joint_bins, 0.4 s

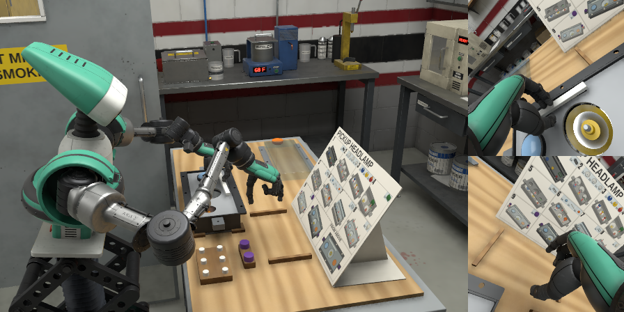R joints 87 46 -63 112 55 -92 59, 549 -141 135, 1 1 -100, 100 -5 1, 46, tips 15 5 125, 15 89 126, 6 44 75, -10 40 66, -21 39 60. L joints 73 45 -59 136 40 -104 73, 445 98 96, 10 3 -99, -99 -4 -10, 17, tips 16 -31 125, 23 -61 125, 6 -64 126, -10 -41 65, -21 -40 59. Torso joints 208. Base. Camera 293 -1270 773, 14 91 -40, 99 -16 -3

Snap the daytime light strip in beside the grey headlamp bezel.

128 128 128 128 128 128 128 123 128 128 128 128 128 128 128 128 128 128 128 128 128 128 128 128 127 128 128 128 127 128 45 128 128 128 129 127 128 128 128 127 128 128 128 128 128 128 128 128 128 128
